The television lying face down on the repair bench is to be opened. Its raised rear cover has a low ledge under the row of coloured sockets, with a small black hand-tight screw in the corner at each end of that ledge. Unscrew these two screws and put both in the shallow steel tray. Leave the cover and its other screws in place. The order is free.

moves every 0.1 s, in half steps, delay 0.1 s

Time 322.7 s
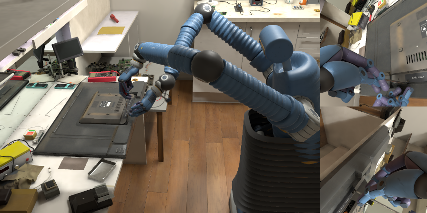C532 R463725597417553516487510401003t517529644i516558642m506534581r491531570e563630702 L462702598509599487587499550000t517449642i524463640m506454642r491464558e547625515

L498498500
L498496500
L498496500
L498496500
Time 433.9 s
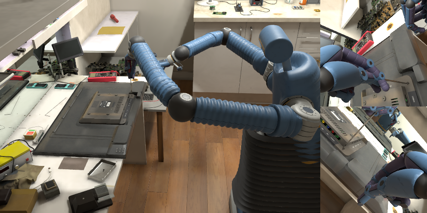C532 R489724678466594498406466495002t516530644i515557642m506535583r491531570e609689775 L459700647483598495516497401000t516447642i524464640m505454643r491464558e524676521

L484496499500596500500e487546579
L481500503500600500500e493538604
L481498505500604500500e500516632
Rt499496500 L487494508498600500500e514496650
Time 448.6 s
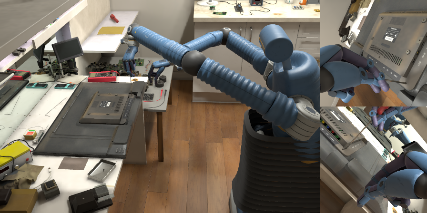C532 R489723678465594498406465495003t516528644i515557642m506535583r491531570e609689775 L460700659515599496541497591000t516447642i524464639m505454643r491464558e542654586

L516494488500572500500e456510412
L517494483500592500500e456504387
L517496483500596500500e460514390
L515492482500596500500e465518393
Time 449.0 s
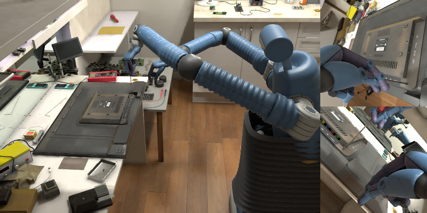C532 R489723678466594498406466495002t516529644i515557642m506535583r491531570e609689775 L462700657511599488580498559000t516447642i524464639m505454643r491464558e534653563

L513496480500596500500e470524390
L508498477502596500500e475522394
L506498477502598500500e478528399
L502496478500598498500e483534406
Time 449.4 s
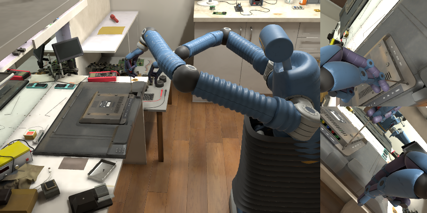C532 R489723678465594498406465495002t516529644i515557642m506535583r491531570e609689775 L464700653501599483600498494000t516447642i524464639m505454643r491464558e529656539

L498498477500598498500
L493496479502596498500
L489500480502596498500e481572444
L487500484500596498500e483572469
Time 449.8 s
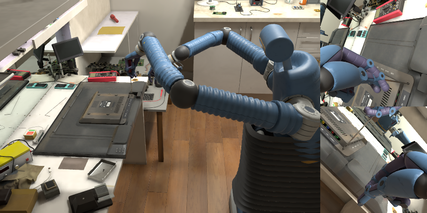C532 R489723678465594498406465495002t516529644i515557642m506535583r491531570e609689775 L462699649490598486572498431000t516447642i524464639m505454643r491464558e526666523

L486498486500594498500e484574487
L486496489502592498500e482574513
L483498491500592498500e484570536
L483500495500594498500e486560561
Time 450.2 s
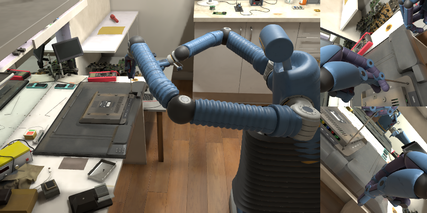C532 R489723678465594498406465495002t516529644i515557642m506535583r491531570e609689775 L459699647483598495513497401000t516447642i524464639m505454643r491464558e523679522

L482496499500596500500e490536582
L484496501500598500500e497514601
L485498504500598500500e501500626
L487494506500594500500e513488640
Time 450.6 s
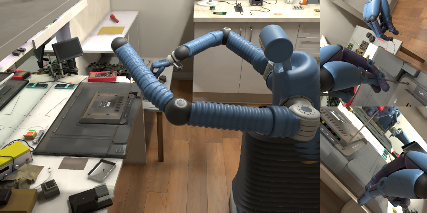C532 R489723678466594498406465495002t516529644i515557642m506535583r491531570e609689776 L455700648484599507447498415000t516447642i524464639m505454643r491464558e522683540

L490496509498588502500e526462650
L494496509498570502500e534450639
L499494504498538502500e525466593
L501494496
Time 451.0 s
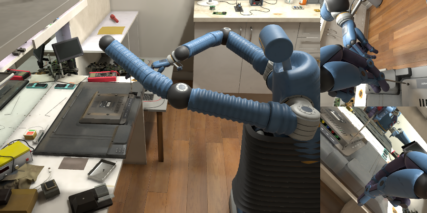C532 R489723679465594498406465495002t516529644i515557642m506535583r491531570e609689775 L453700650490598515410498456000t516447642i524464639m505454643r491464558e526676561

hold
R501496496
L504496499
Rt499497500
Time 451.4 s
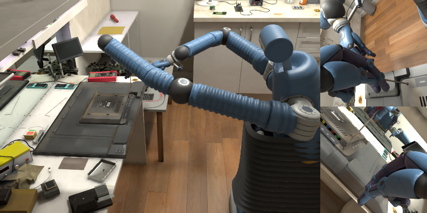C532 R489723678465594498406465495002t516529644i515557642m506535583r491531570e609689775 L452699650490598514409497458000t516447642i524464639m505454643r491464558e526675562

hold
R502496498t499497500
hold
L503498496
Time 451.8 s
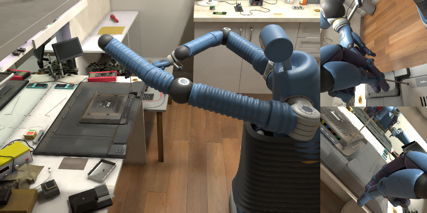C532 R489723678465594498406465495004t516528644i515557642m506535583r491531570e609689775 L452699650490599514409497458000t516447642i524464639m505454643r491464558e526675561

L504500499
L504502499
L502502498
R500496498 L503502496
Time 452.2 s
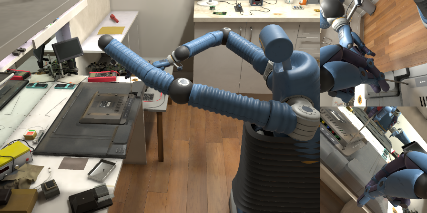C532 R489723678465594498406465495004t516528644i515557642m506535583r491531570e609689775 L452700650490599514409497458000t516447642i524464639m505454643r491464558e526676561

hold
L505500495500492500500e500500500
L507500495500480500500
L508498491500466500500
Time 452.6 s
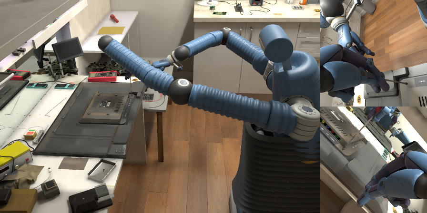C532 R489723678465594498406465495004t516528644i515557642m506535583r491531570e609689775 L453701650490599513411497454000t516447642i524464639m505454643r491464558e525676557

Rt499498499 L510498488500456500500
L510498488502448500500
L512498490502446498500e491506430
L509498493502462498500
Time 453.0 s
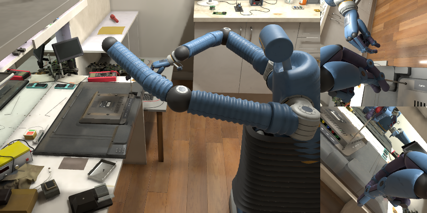C532 R489723678465594498406465495002t516529644i515557642m506535583r491531570e609689775 L454701648486598510430497429000t516447642i523464639m505454643r491464558e523677540

L505498497500482500500
L502498498
hold
R502496498
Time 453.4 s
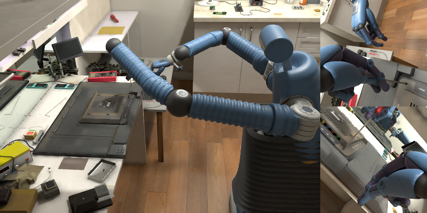C532 R489723678465594498406465495002t516529644i515557642m506535583r491531570e609689775 L454702648485598508440497420000t516447642i523464639m505454643r491464558e523677537

L505498495500484500500
L511500494500444500500
L518500491500412500500e507468420
L523500494500402500500e514446429
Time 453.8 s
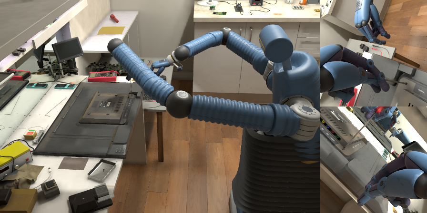C532 R489723678465594498406465495002t516529644i515557642m506535583r491531570e609689775 L456702647483599504461497408000t516447642i523464639m505454643r491464558e524673527

R502496498 L523500496500404500500e520432451
R500496498 L520500501500408500500e524426476
L520500503502412500500e528412501
L517500505502414500500e531412523
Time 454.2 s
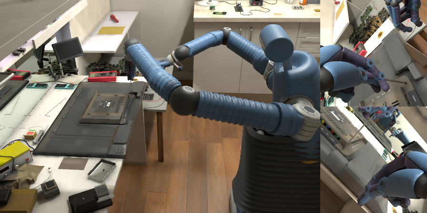C532 R489723678465594498406465495002t516529644i515557642m506535583r491531570e609689775 L460702647484599493527497404000t516447642i523464639m505454643r491464558e529656519

L515500509500412498500e533414546
L514500512500408498500e531422570
L514500514498402500500e533428595
L511500518498396500500e532442615
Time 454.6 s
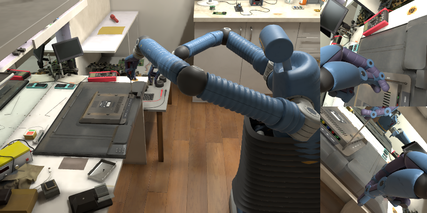C532 R489723678465594498406465495002t516529644i515557642m506535583r491531570e609689775 L463702649492599487579498438000t516447642i523464639m505454643r491464558e537638530

L507500519498392500500e527464630
L503500519500390500500e522486637
L497500520500390500500e497540629
L493498519498392500500e470596619
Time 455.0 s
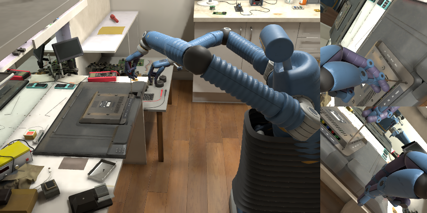C532 R489723678465594498406465495002t516529644i515557642m506535583r491531570e609689775 L464701653503599486600498510000t516447642i523464639m505454643r491464558e541635553

Rt499497500 L489498516498392498500e461634615
L490500512500394498500e476626622
L491502507498408500500e502588620
L493502505498422500500e530536623
